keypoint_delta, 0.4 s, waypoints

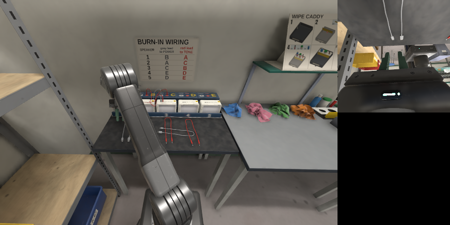R -291 503 578, 5 78 -62, 100 -1 8, 23. Base. Head 3 38. Camera 623, 0 62 79, 100 0 0

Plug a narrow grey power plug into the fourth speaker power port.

R494581503501478476501479477 B500500500
